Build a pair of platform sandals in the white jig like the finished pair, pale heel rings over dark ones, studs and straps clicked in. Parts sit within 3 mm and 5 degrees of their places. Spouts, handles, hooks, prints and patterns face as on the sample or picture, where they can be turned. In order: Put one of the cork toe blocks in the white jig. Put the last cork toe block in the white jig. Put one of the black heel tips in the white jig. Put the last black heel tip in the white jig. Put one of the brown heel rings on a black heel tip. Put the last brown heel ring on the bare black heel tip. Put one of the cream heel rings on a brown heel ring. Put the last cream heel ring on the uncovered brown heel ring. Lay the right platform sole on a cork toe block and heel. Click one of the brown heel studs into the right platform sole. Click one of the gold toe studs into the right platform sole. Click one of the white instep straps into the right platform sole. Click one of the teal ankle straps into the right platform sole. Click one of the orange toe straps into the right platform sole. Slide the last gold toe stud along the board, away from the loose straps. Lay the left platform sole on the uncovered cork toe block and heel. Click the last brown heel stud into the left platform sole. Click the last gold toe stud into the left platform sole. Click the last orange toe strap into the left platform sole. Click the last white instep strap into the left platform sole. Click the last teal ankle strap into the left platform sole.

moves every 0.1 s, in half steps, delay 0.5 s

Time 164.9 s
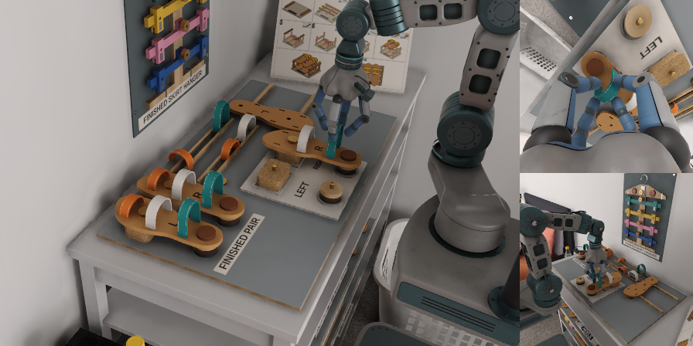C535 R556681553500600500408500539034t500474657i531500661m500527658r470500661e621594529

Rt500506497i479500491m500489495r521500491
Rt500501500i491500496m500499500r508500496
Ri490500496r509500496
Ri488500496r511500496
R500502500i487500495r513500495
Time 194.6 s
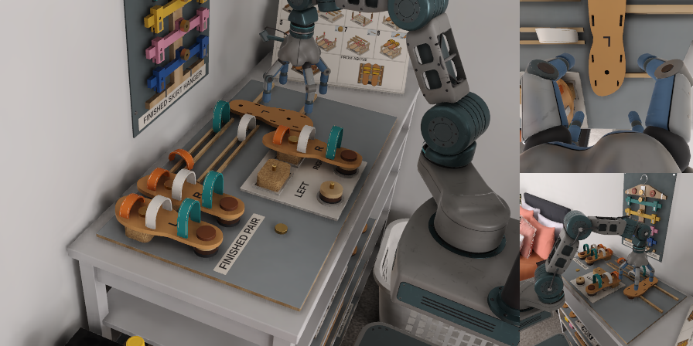C535 R534688599501600499593500536138t500421658i578500657m500579657r421500657e587605553

hold
hold
hold
hold
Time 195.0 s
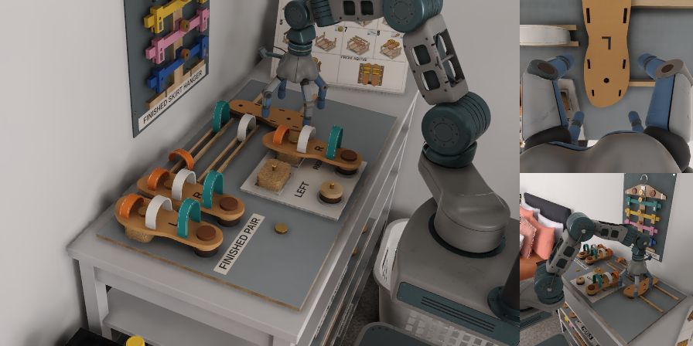C535 R534697599500600499593500537138t500421658i578500657m500579657r421500657e585607555

R502510500500502502500
R502524500
R502532500
R502534498502500500500
R502528498
R500518500
R500510500
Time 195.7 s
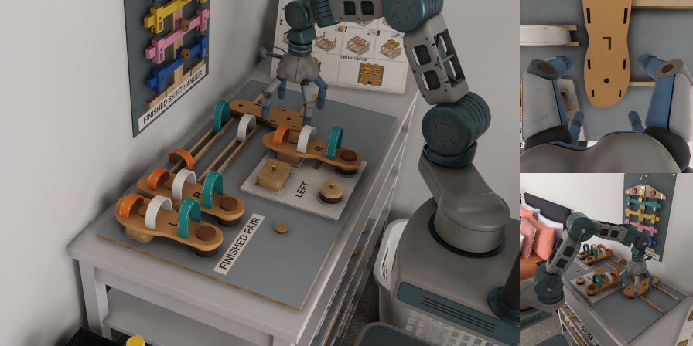C535 R534697599500600499593500537138t500421658i578500657m500579657r421500657e585607555

hold
hold
hold
Rt500506500i493500500m500494500r506500500
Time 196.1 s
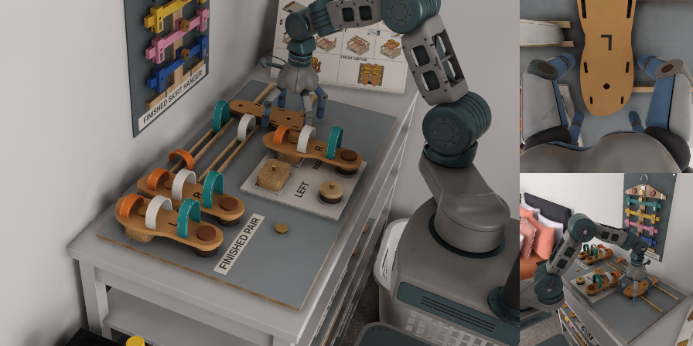C535 R534704599500600500593500536138t500421658i578500657m500579657r421500657e584608556

Rt500512500i487500500m500488500r512500500
Rt500512500i487500500m500488500r512500500
Rt500512500i487500500m500488500r512500500
Rt500499500i501500500m500488500r512500500
Rm500488500r512500500
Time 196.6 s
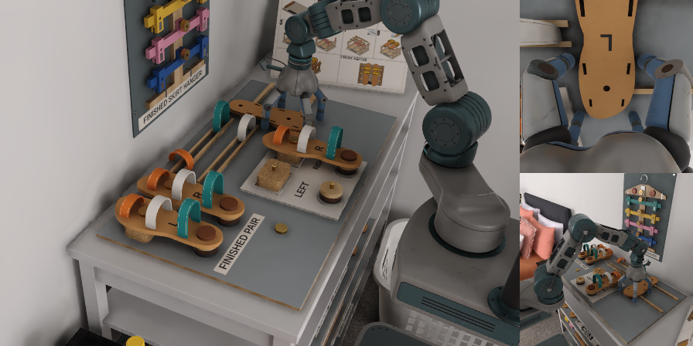C535 R534705599500600500593500536138t500421658i578500657m500579657r421500657e584608556

Rm500488500r499500500
Rm500488500
Rt500512500i482500500m500486498r516500498
Rt500525498i464500497m500472493r535500494
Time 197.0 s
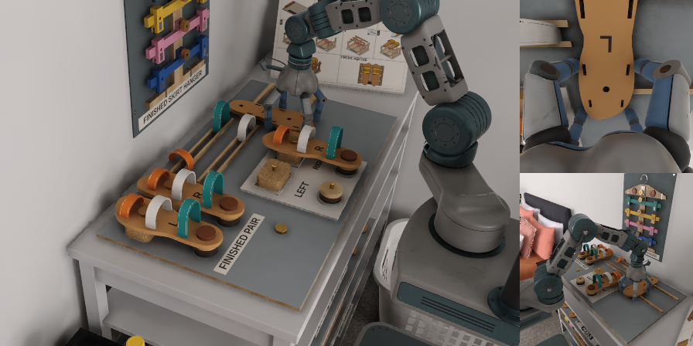C535 R534705599500600500593500536112t500433657i568500657m500564657r435500657e584608556

Rt500534496i453500492m500462487r546500488
Rt500532496i453500492m500462487
hold
hold
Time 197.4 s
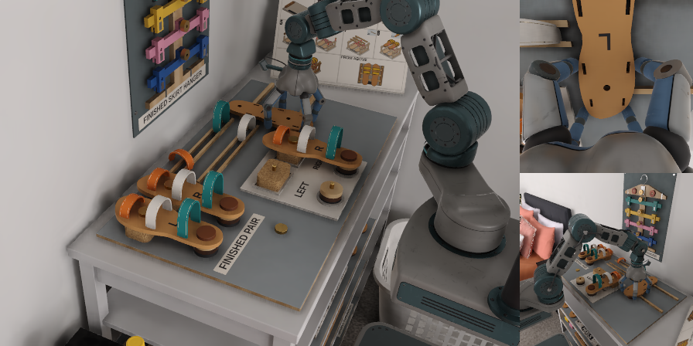C535 R534705599500600500593500536105t500430657i571500657m500554658r437500657e584608556

R500488500
R500472500
R500450500
R500432498500498500500e519488489
R497418488500486500500
R495418478500470500500
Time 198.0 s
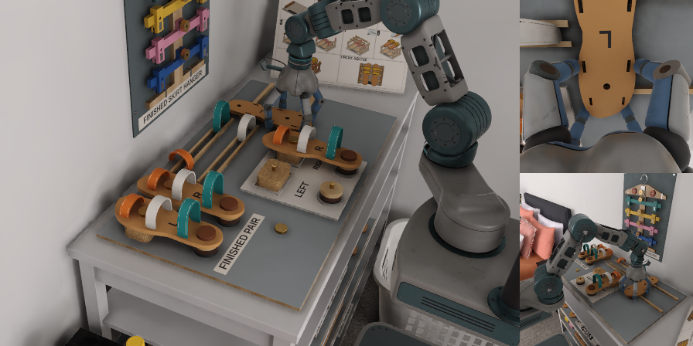C535 R534705599500600500593500536099t500433657i568500657m500552657r441500657e584608556

R488434467500452500500
R487454459500442500500t500530496i453499491m501462487r543499488
R487470455498438500500
R487480455498438500500i453499491m501462487r543499488
